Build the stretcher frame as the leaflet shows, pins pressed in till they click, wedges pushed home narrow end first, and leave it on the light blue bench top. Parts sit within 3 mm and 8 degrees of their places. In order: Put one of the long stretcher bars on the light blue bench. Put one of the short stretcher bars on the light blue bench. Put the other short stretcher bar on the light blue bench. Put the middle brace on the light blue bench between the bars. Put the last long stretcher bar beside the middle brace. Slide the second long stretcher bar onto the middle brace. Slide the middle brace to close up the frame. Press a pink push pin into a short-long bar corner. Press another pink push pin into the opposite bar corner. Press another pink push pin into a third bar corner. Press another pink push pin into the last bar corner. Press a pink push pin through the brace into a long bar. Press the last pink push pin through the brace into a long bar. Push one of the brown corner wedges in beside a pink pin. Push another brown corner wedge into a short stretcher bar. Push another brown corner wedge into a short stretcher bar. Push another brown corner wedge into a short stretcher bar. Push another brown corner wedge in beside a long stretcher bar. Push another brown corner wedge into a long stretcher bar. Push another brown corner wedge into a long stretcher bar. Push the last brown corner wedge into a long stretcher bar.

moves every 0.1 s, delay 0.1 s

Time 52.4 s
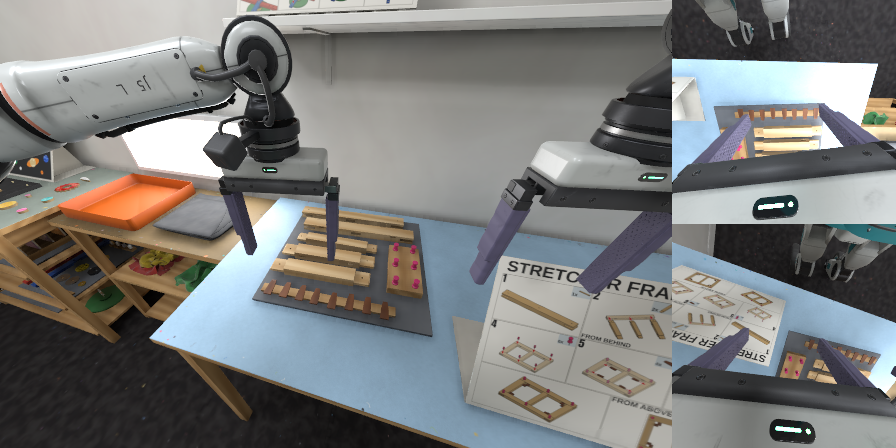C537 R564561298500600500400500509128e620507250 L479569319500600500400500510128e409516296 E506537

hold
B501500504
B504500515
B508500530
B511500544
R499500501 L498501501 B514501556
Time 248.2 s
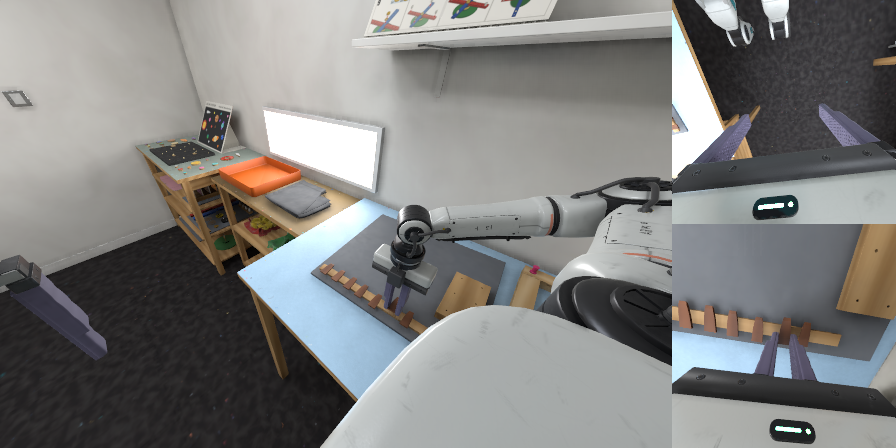C535 R537629338500600500580500440021e606543315 L416570270500600500429500429128e389517201 E455535

R553496505500482500500
R557498505500480499500
R558499506500479499500e516499458
R558499507500479499500e512499462
R558499506500479499500e509497466
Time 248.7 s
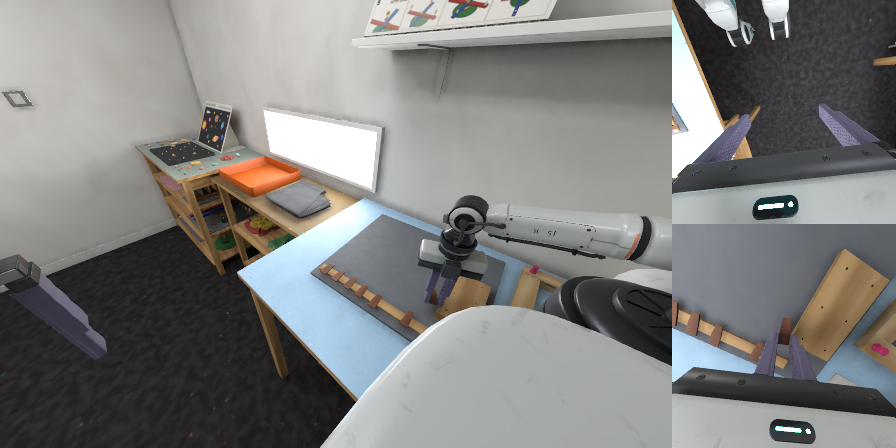C535 R565626341499600500595501470021e619544291 L416570270500600500429500429128e389517201 E455535

R558498506500479499500e506497472
R557498506500479499500e504498477
R557498507501479499500e503496481
R558499507501479499500e501497488
R558499506500479499500e501499491
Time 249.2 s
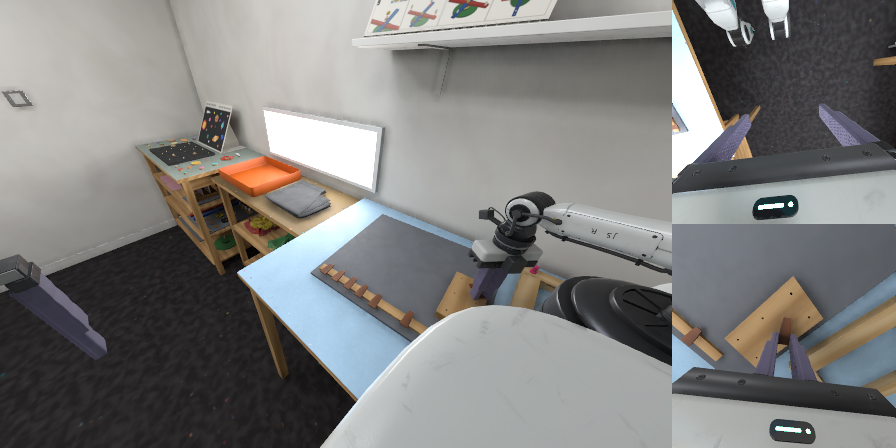C535 R597625345499600500600501508021e622542276 L416570270500600500429500429128e389517201 E455535

R557499506500479499500e500501498
R558498507500479499500e500501501
R558498507500479499500e499501505
R557498507500479499500e499502511
R556499506501479499500e498503516
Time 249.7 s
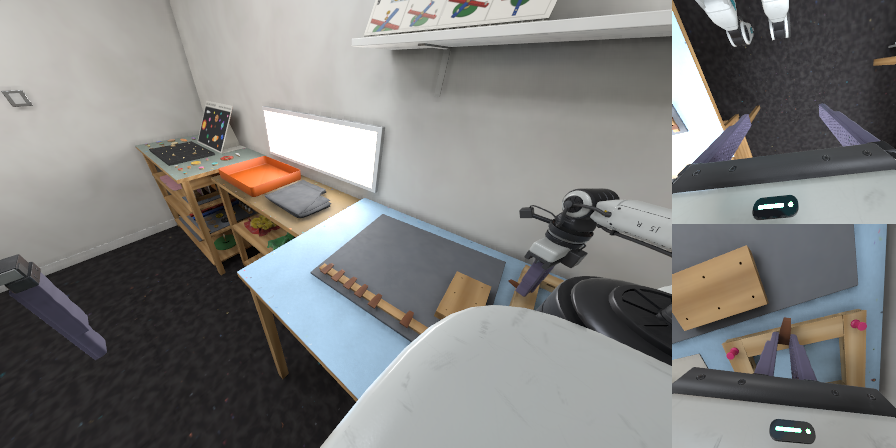C535 R629625349500600500589501546021e622543275 L416570270500600500429500429128e389517201 E455535

R553500506501480499500e497506518
R547502506500483499500e495503524
R534505504500488499500e495506519
R519505503500492498500
R509504502
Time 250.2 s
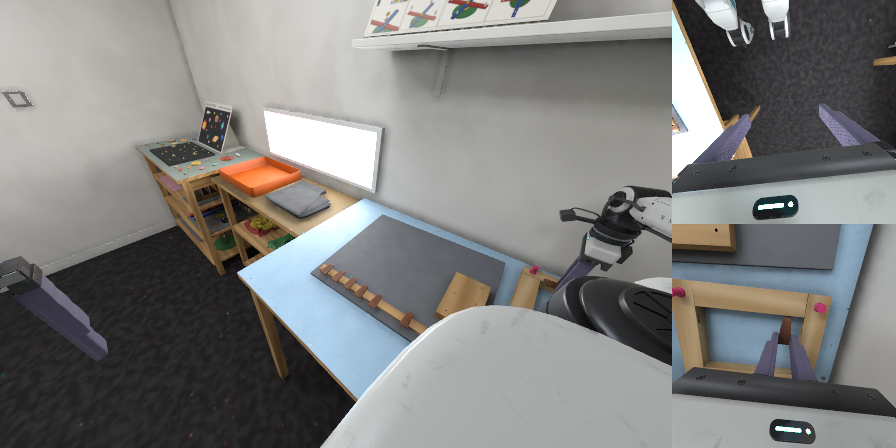C535 R655626351499600500570501571021e620546286 L416570270500600500429500429128e389517201 E455535

R503502501
hold
hold
hold
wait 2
R499503500500500501507
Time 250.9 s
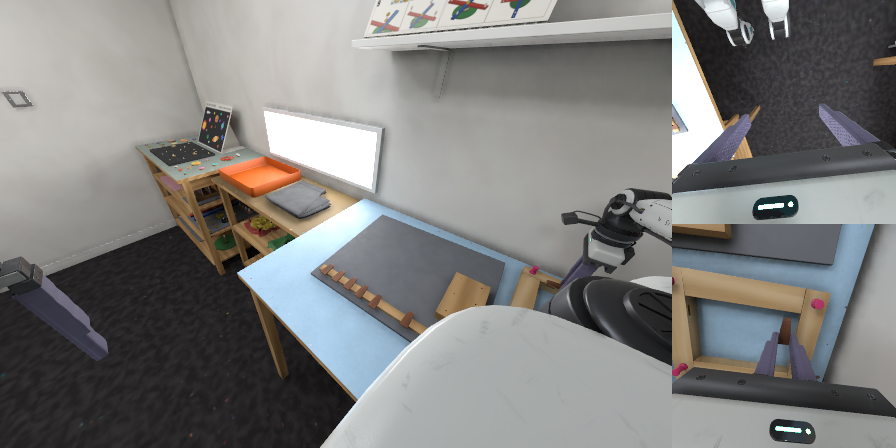C535 R657627352501600500568500574021e620547287 L416571270500600500429500429128e389517201 E455535

R499507500
R499513501
R499518501500501500500
R499518500
R500514500
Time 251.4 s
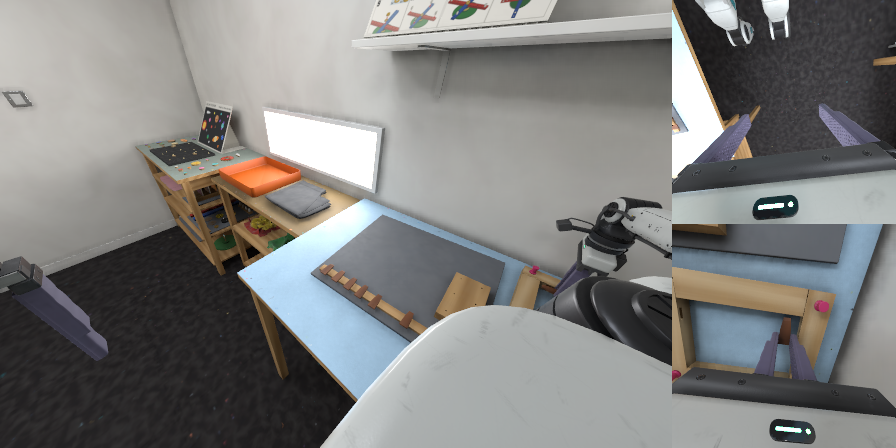C535 R656633352500600500568500573021e619549289 L416571270500600500429500429128e389517201 E455535

R499508501
R498504502
R496502504
R494501506
R493500507
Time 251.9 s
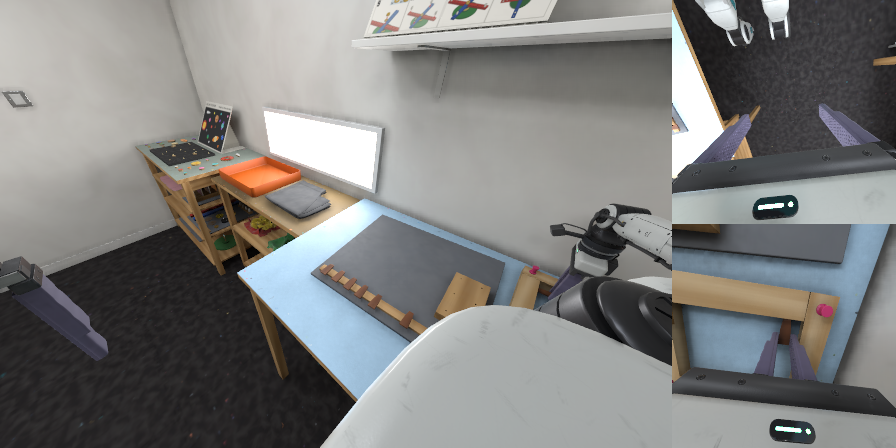C535 R655637353500600500568500573021e619551290 L416571270500600500429500429128e389517201 E455535

R492500507
R493500506500500500507
R493500506
R495500505
R497500503
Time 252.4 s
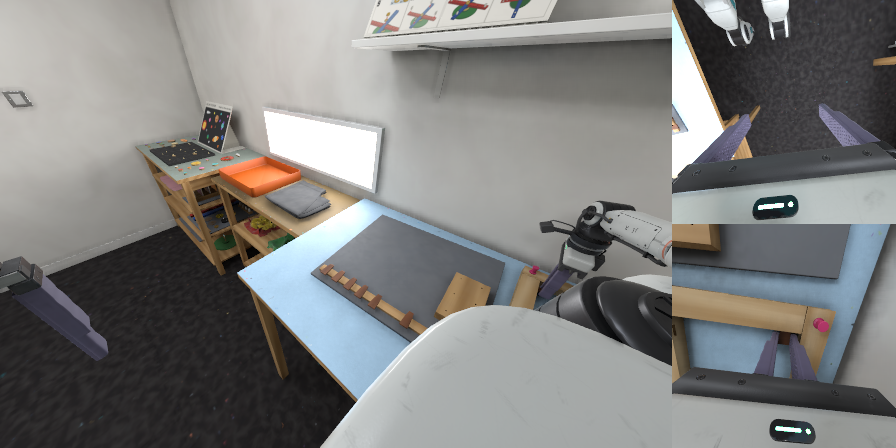C535 R651637357500600500568500573021e618551292 L416571270500600500429500429128e389517201 E455535

hold
hold
R500500500
hold
hold
R500500500500500500510
R500500500500500500506
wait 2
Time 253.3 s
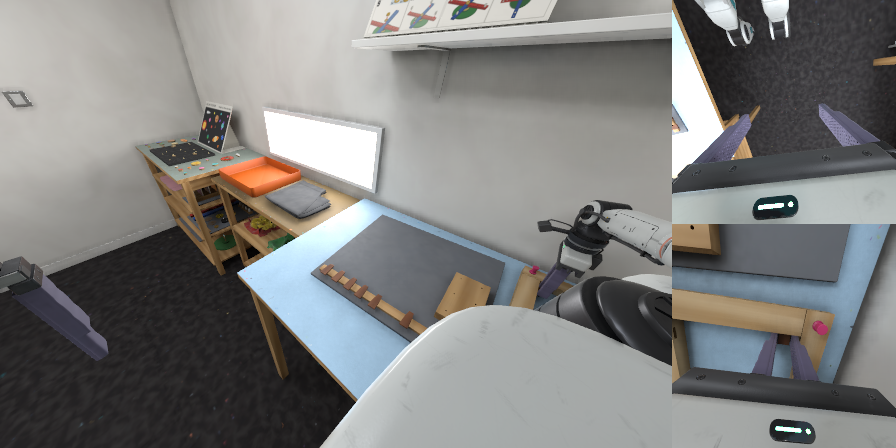C535 R651637357500600500568500573031e618551292 L416571270500600500429500429128e389517201 E455535

hold
hold
R500499500
R500498500
R500493500
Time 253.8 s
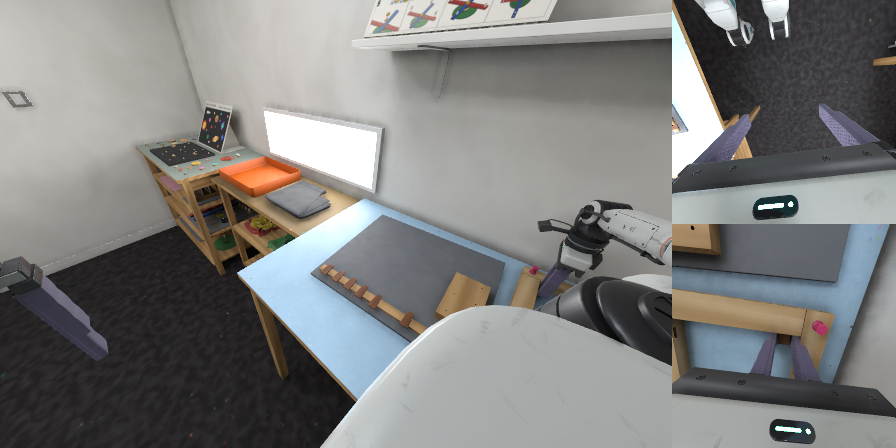C535 R651637357500600500568500573027e618551292 L416571270500600500429500429128e389517201 E455535

R500485500e502497496
R498478500500501500500
R495474500500502500500
R485477501500505500503
R471484503500510500500
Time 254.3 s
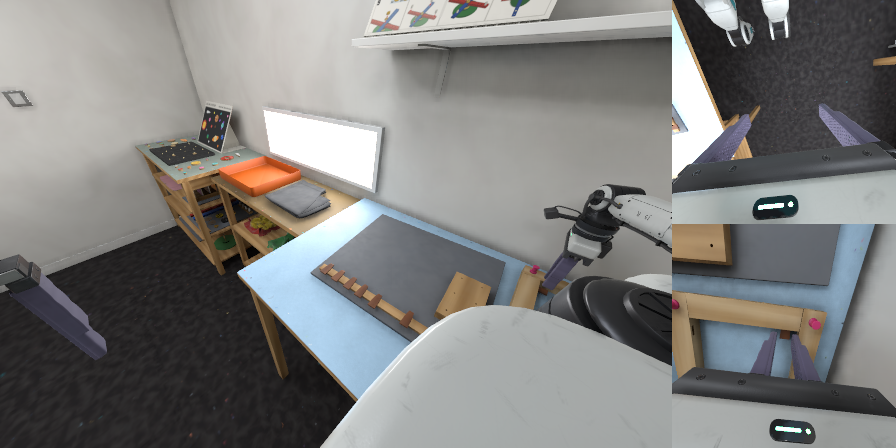C535 R649626357500600500570500572027e619547290 L416570270500600500429500429128e389517201 E455535

R457491505500515500500
R448496506500518500500e502498495
R443499507500519501500e500502498
R442500507500520501500e499501505
R441500507500521501500e498497510
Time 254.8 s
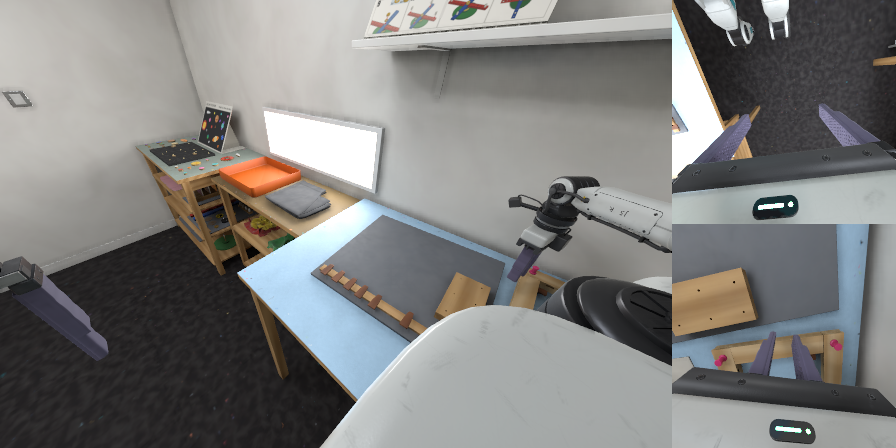C535 R626623360501600500586499551030e621545285 L416571270500600500429500429128e389517201 E455535

R441500507500521501500e497499512
R441499507500520501500e495501517
R442500507500520501500e494501519
R442500507500520501500e491499525
R442499507500521501500e489500527
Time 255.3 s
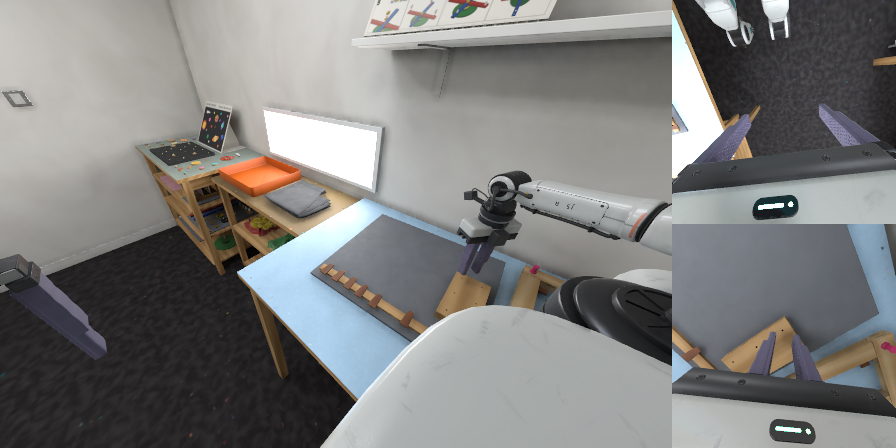C535 R591622364501600501599499511030e618543293 L416570270500600500429500429128e389517201 E455535

R442499507500521501500e487500529
R442500507500520501500e483499533
R442500507500520501500e480499534
R442499506500520501500e477498535
R442499506500520500500e473498535
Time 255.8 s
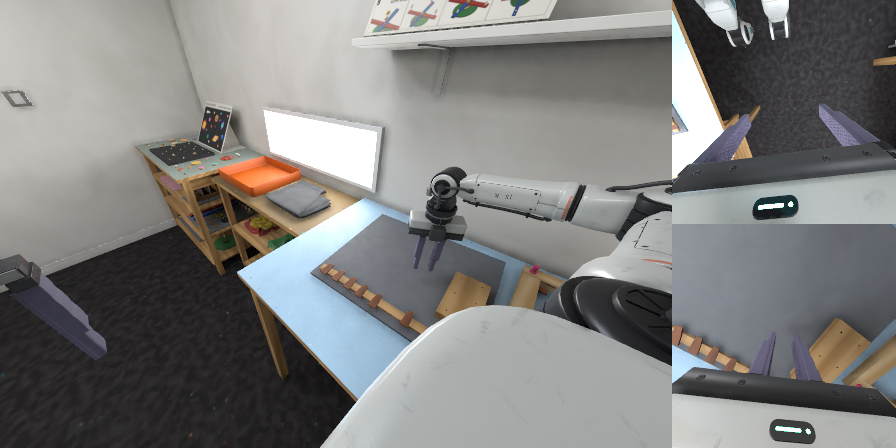C535 R562622367500600500597500477030e610543310 L416570270500600500429500429128e389517201 E455535

R442499507500521500500
R442499508500521501500
R443500507500520501500
R447499506500518501500
R455499505500516501500
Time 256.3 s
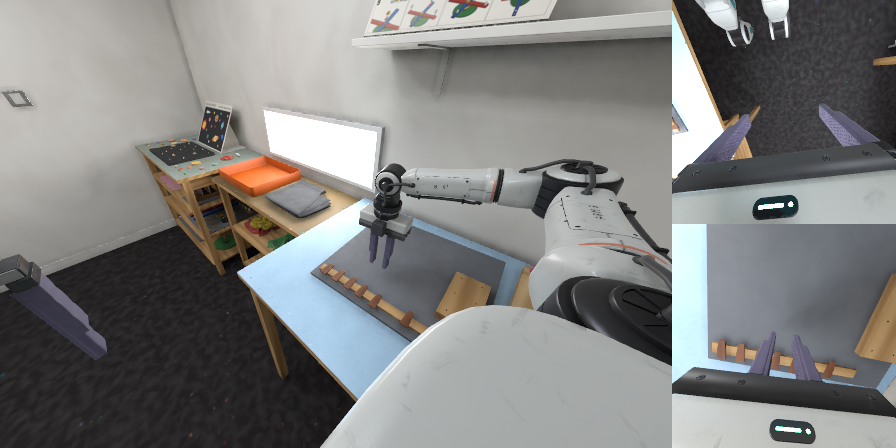C535 R527621371500600500579500439030e592542329 L416570270500600500429500429128e389517201 E455535

R468500503501511500500
R483500502501506500500
R493500501
hold
R500500500
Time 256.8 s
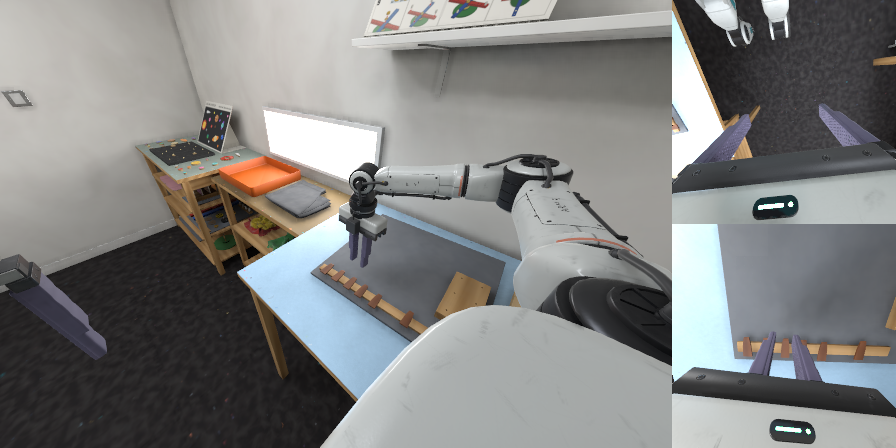C535 R515621372500600500570500428030e580542336 L416570270500600500429500429128e389517201 E455535

hold
hold
B495500501
B483500504
B468500508
B455500511
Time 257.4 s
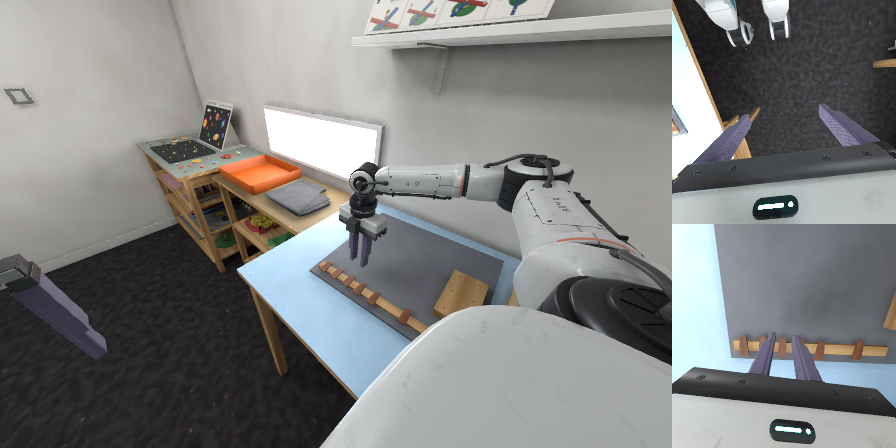C535 R516621372500600500570500428030e580542336 L416570270500600500429500429128e389517202 E455535

R501498499 B449499513
B451499512
B460499510
B474500507
B490500503
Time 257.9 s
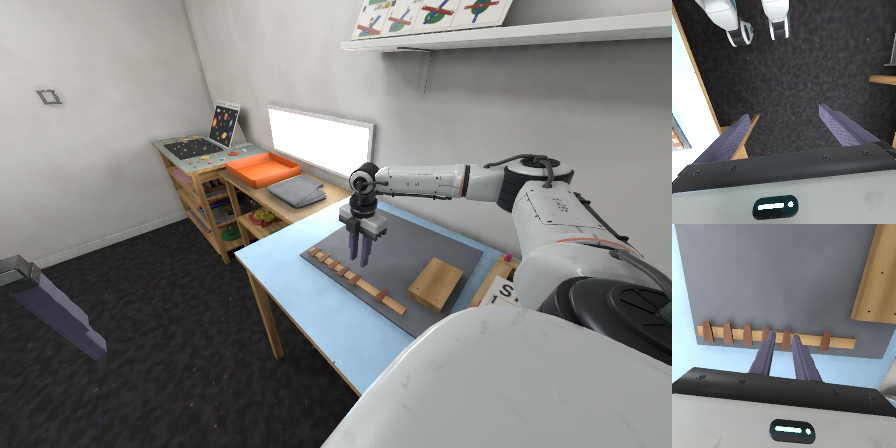C534 R515621372500600501570501428030e580542337 L416570270500600500429500429128e389517202 E455535

hold
hold
hold
hold
hold
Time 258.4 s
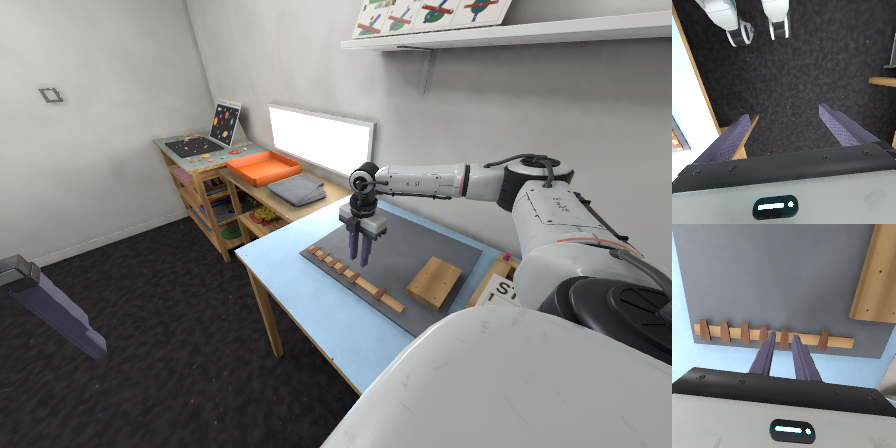C535 R515621372500600500570500428030e580542336 L416570270500600500429500429128e389517201 E455535

hold
hold
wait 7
R498500501
R495500501
R486502501500498500500
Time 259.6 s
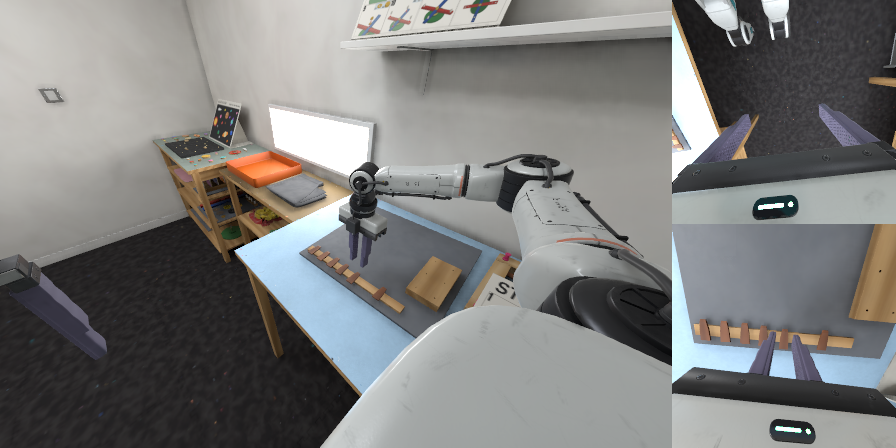C535 R515621372500600500570500428030e580542336 L416570270500600500429500429128e389517201 E455535

R477504501500497500500
R474506502500497500500
R475507502500497500500
R483506502
R492505501
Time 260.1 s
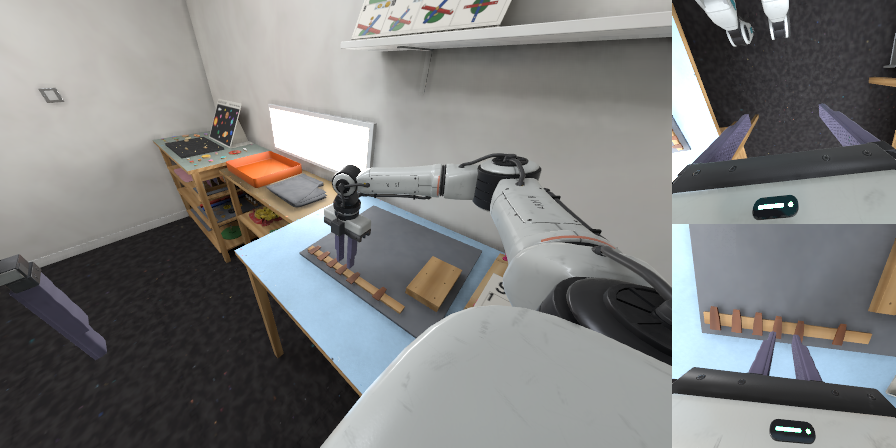C535 R504623373500600500573500432030e570543340 L416570270500600500429500429128e389517201 E455535

hold
R500501500
hold
hold
hold
R499502501
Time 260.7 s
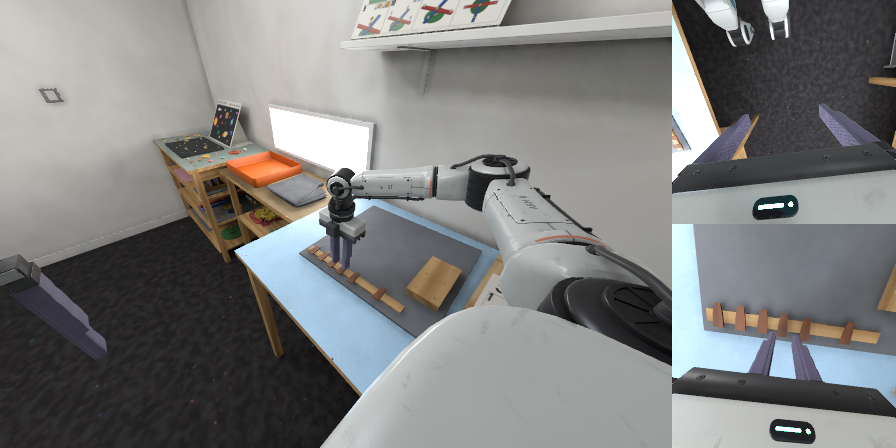C535 R502625373500600500573500432030e569544341 L416570270500600500429500429128e389517201 E455535

R498506502
R498512502
R499516502
R499517501
R499514500
